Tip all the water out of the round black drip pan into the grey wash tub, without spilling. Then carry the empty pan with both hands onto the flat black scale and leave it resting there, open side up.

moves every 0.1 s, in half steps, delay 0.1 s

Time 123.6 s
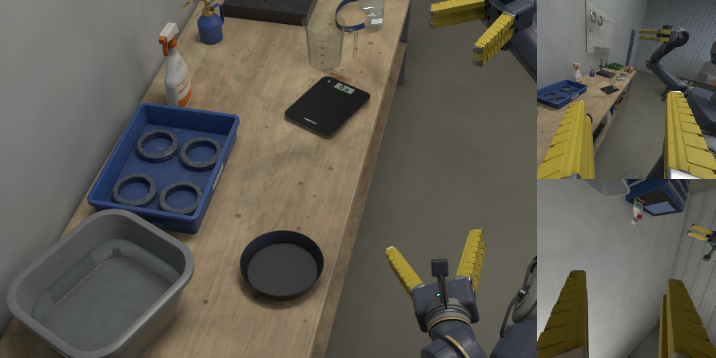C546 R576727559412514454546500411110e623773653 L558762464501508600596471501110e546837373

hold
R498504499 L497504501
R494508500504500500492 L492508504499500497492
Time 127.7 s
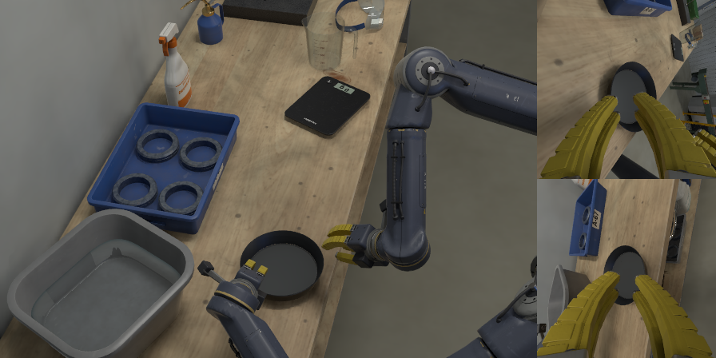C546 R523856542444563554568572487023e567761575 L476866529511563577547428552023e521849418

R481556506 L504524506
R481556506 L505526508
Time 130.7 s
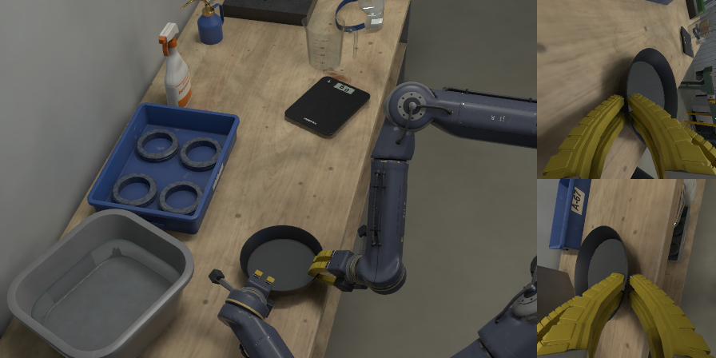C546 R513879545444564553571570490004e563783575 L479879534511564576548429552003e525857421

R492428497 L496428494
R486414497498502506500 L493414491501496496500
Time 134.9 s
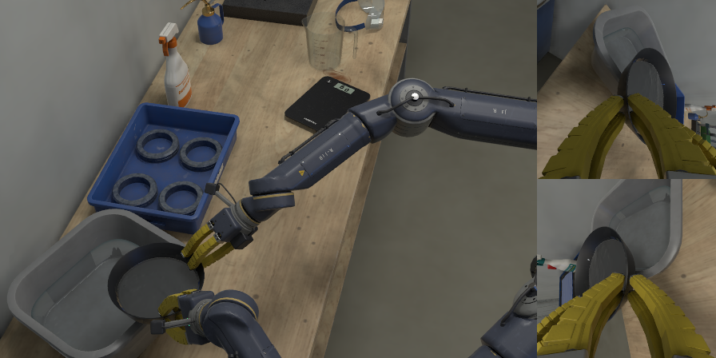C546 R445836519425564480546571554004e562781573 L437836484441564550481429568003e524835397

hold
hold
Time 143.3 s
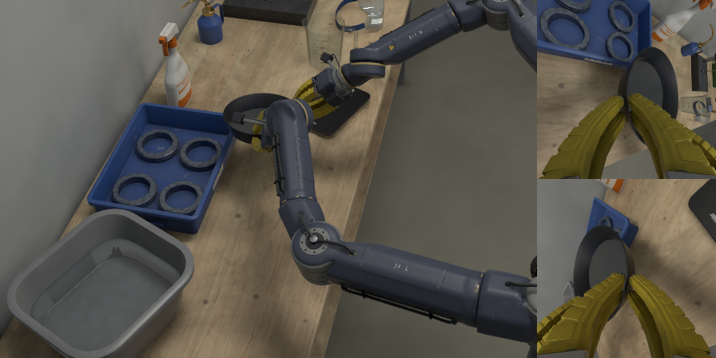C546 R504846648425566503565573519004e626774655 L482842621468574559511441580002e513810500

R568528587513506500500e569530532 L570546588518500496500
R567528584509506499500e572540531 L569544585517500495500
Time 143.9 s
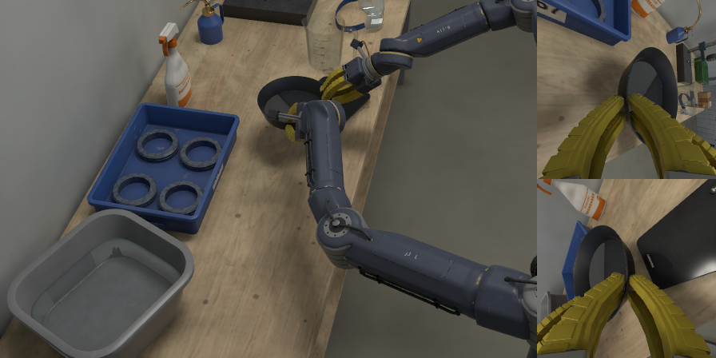C546 R525856674426566513567569526004e647782663 L503855647471567568510431572002e526821519

R571552573497506503500e569554515 L575554575503500499500e564498569
R569556568e562554512 L571558569e571508567
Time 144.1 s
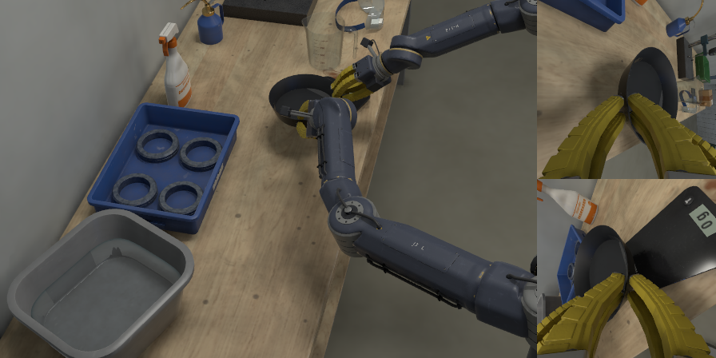C546 R533861682426566513567569526004e653786665 L510860655471567568511431572002e533821526

R558558556 L560560556
R548558543 L551558542503500497500e561522544
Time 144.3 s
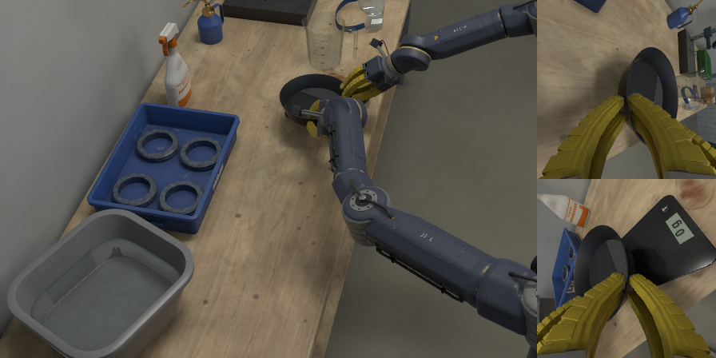C546 R540867688426566513567569525004e659791666 L517866661471567569511431572002e540821533

R533552527 L535552526e545516529
R519544518 L523544517e534514519
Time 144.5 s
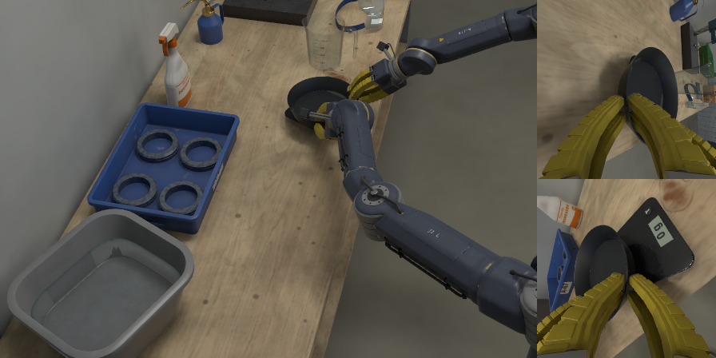C546 R544872692426566513567570525004e663794667 L521872665472567569511431572002e547823538

R511534510 L514534509
R504524506 L509524505
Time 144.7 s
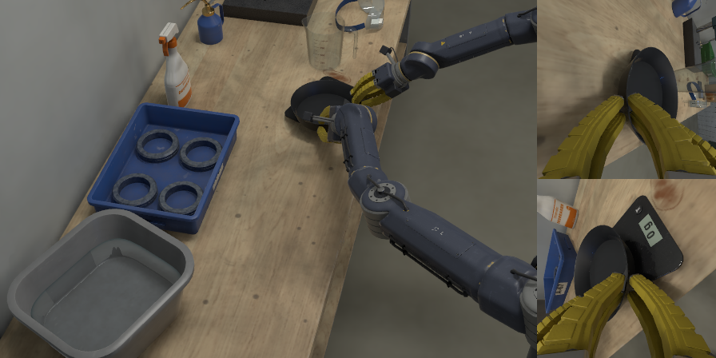C546 R546877693426566513567570525004e663797667 L523877666472567569511431572002e550824540

R501512503 L506514502
R499506502
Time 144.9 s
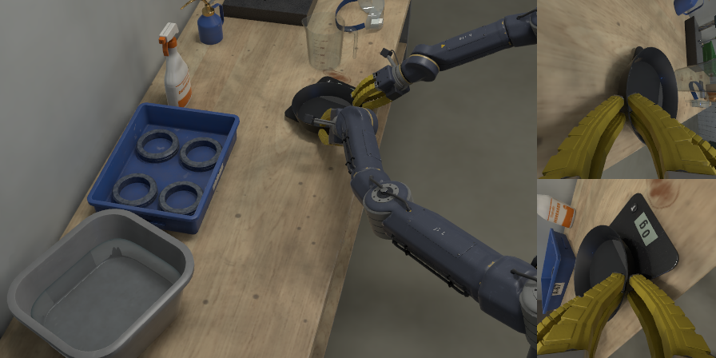C546 R546879694426566513567570525004e663798667 L523879667471567569511431571002e552825541

hold
hold
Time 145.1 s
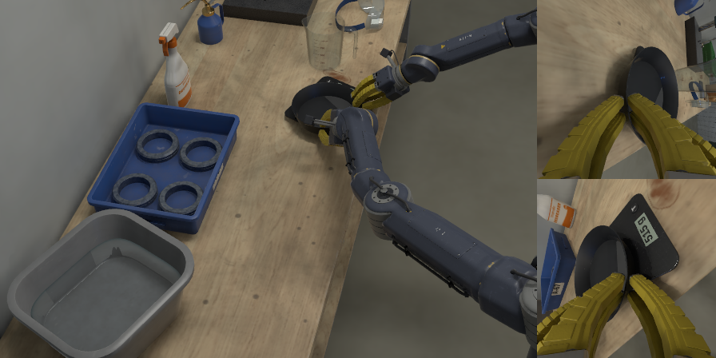C546 R546879694426566514567569526004e663798667 L524879666472567569511431571002e552826541

R500506500495506502510 L502504501501500498510
R500506500495506502508 L502504501501500498508
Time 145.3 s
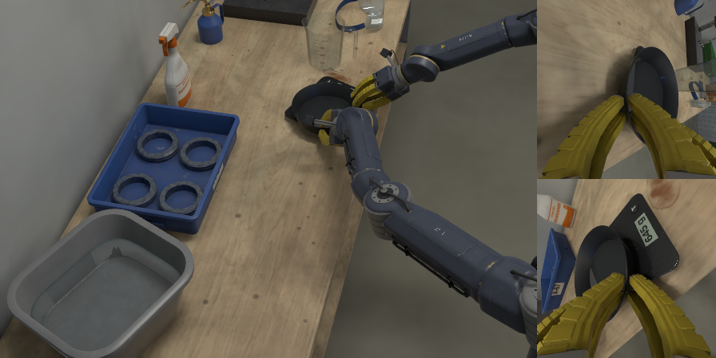C546 R546879694426566514567569526004e663798667 L524879666472567569511431571002e552826541

hold
hold
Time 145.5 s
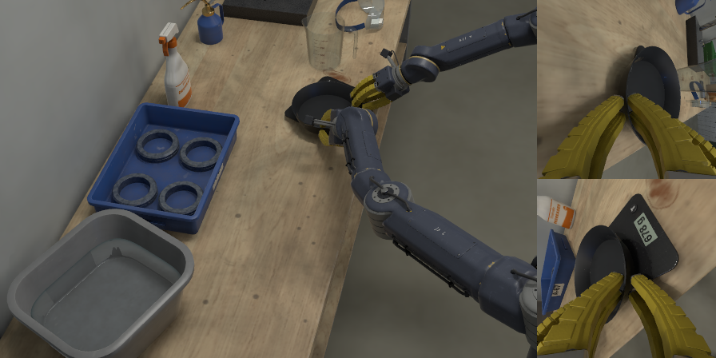C546 R546879694426566514567570525015e663798667 L524879667472567569510431572005e552826541

R502502501
hold
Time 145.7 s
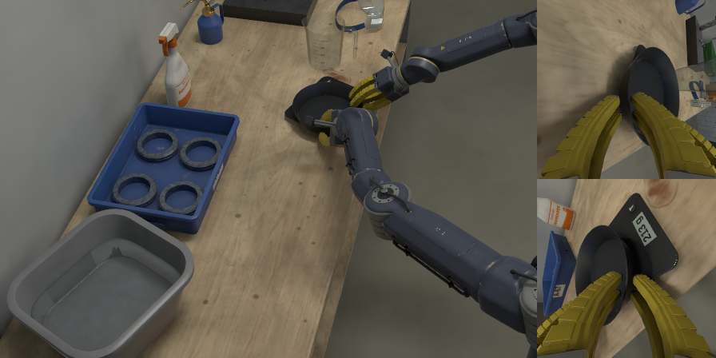C546 R546879694426566514567570523015e663799667 L524879667472567569510431571015e552826541

R502498501 L500498500
R504494500 L501494498
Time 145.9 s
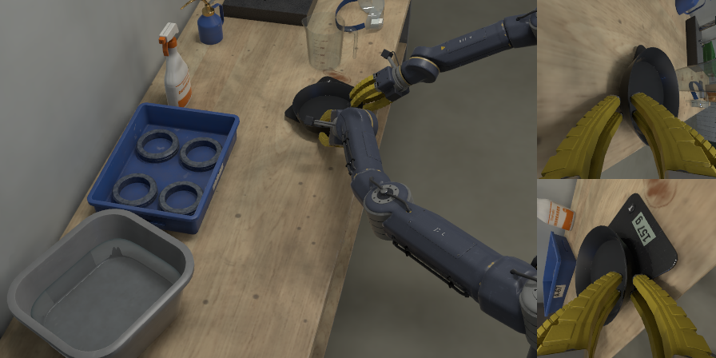C546 R546879694426566514567571523015e663799667 L524879667472567569510430571015e552826541

R509484499500500500507 L500484494500500500507
R515472499 L501470485
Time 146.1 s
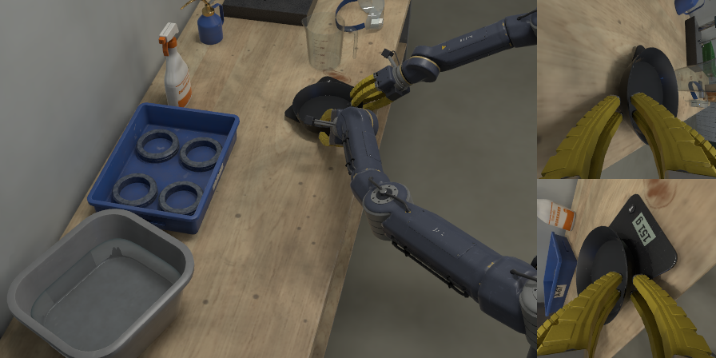C546 R547879694426566514567571523015e664799667 L524878666472567569510430571015e552826541

R523456496500500500516 L502454473500500500516
R534438489 L507438458
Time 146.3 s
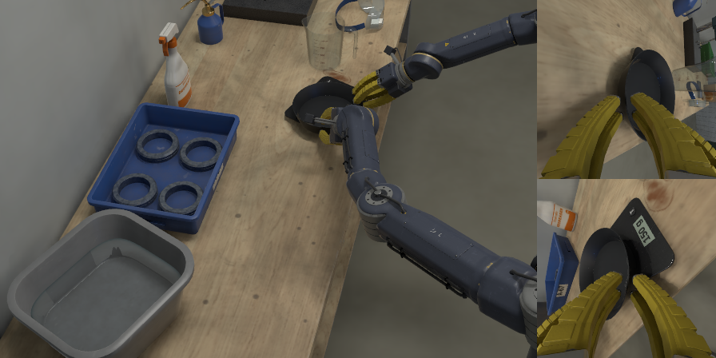C546 R548875694426566514567571522015e666797667 L524875664472566569510430571015e548825539

R548430479500500500539 L513432443500500500536
R555430467 L519430432
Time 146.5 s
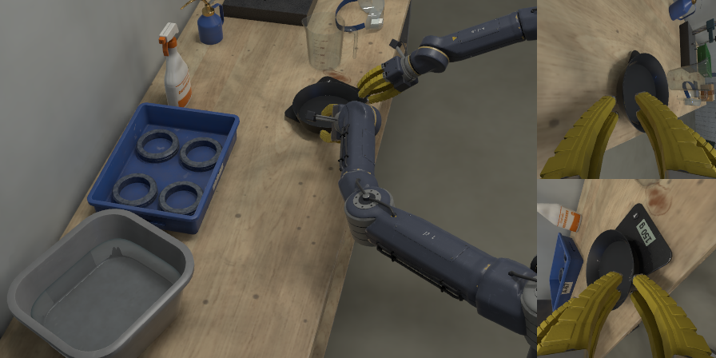C546 R552868692426566514567571523017e671795667 L525868660472566569510430571036e541822534

R556438457500498500540 L523438425498500499530
R557446451498498499538 L526446424
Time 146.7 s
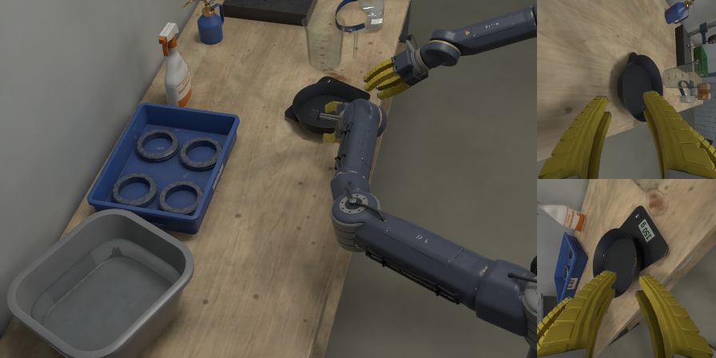C546 R558861689426565515567571523042e680792667 L527861652471566570510430571059e533818527

R549460454498500499529 L524460436498502499513
R531478469 L515476459
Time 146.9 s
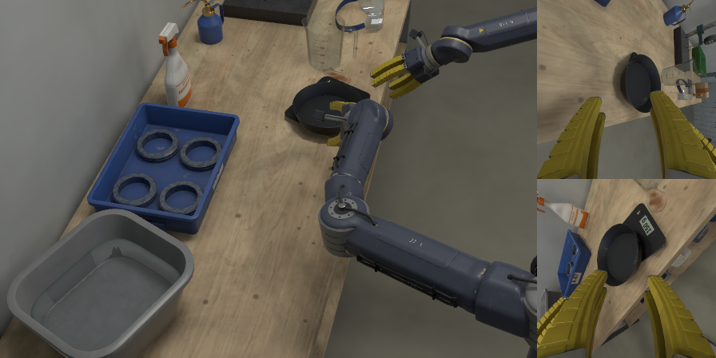C546 R564856684426566514567571523069e688791666 L530855644471566569510430571077e527814521

R513490483 L507490481
R504498495500498500500 L502498494
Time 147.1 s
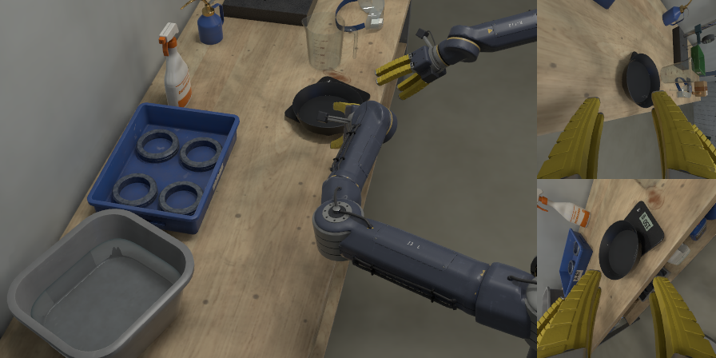C546 R567854681426566515567571522078e693792665 L531853641472566569511430571078e523812517

R501500498
hold
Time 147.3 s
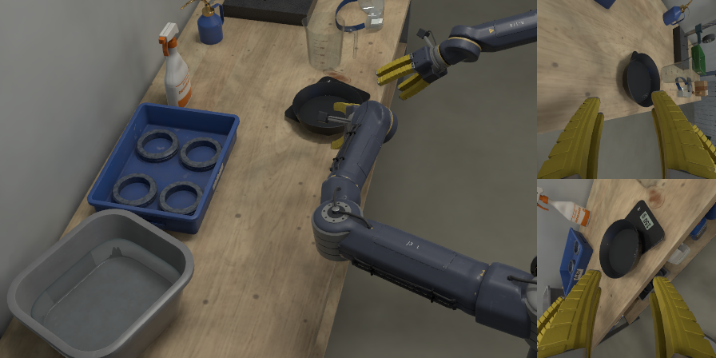C546 R567853681426565514567571523078e694792664 L531853640472566569511430571078e523812517

hold
hold
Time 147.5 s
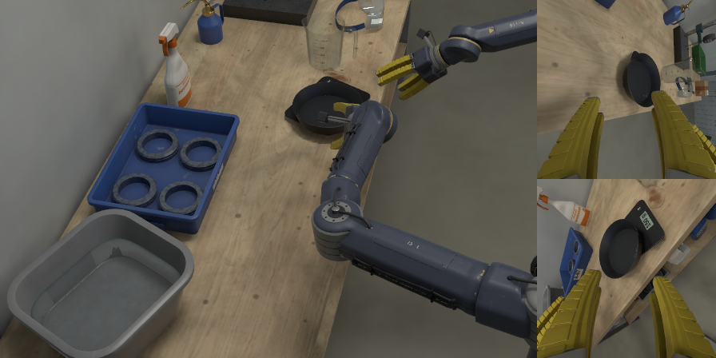C546 R567854681426565514567571523078e694792664 L531853640472567569511431571078e523812517

hold
hold
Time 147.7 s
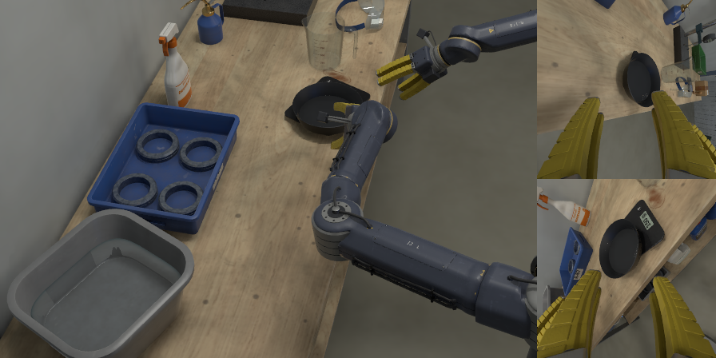C546 R567854681426565514567571523078e694792664 L531853640472567569511431571078e523812517

hold
hold
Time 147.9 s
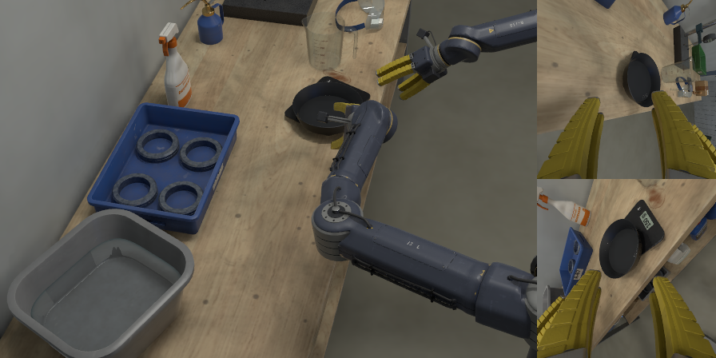C546 R567854680426565514567571523078e694792664 L531853640472567569511431571078e523812517

hold
hold
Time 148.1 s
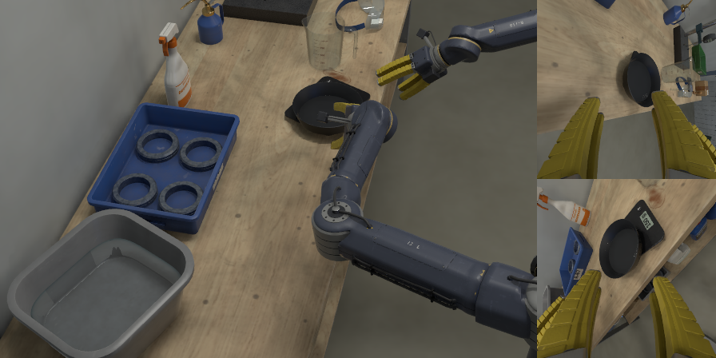C546 R567854681426566514567571523078e694792664 L531853640472567569511431571078e523812517

hold
hold
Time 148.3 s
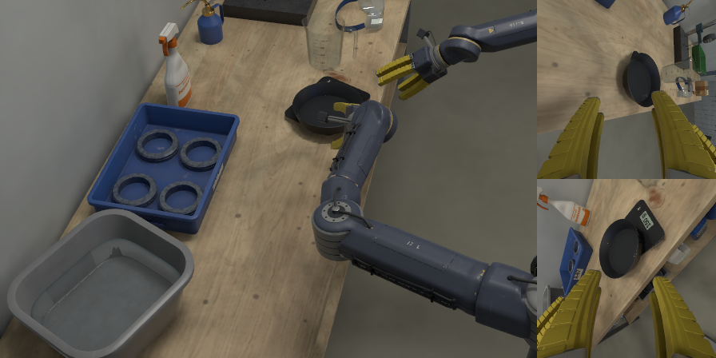C546 R567854680426565514567571523078e694792664 L531853640472567569511431571078e523812517

hold
hold
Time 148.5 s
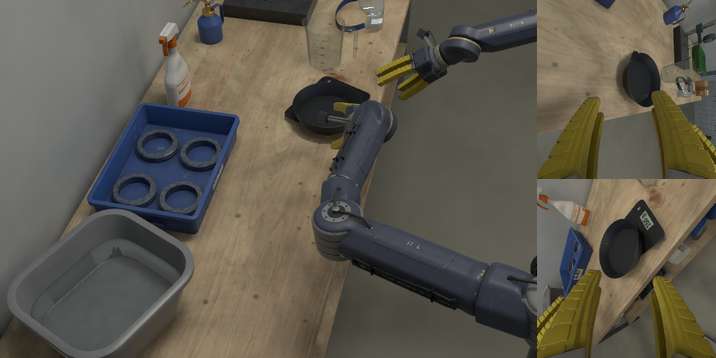C546 R567854680426565514567571523078e694792664 L531853640472567569511431571078e523812517

hold
hold
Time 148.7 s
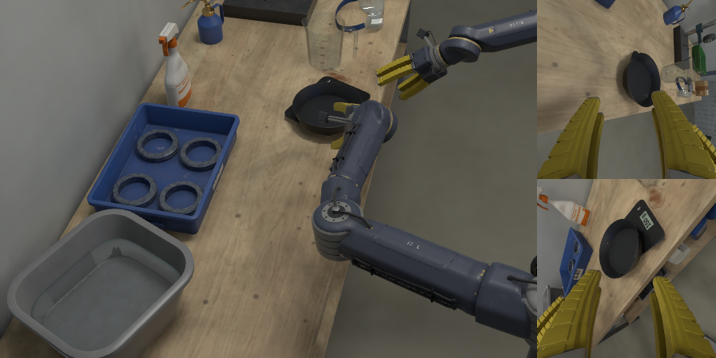C546 R567854680426565514567571523078e694792664 L531853640472567569511431571078e523812517

done
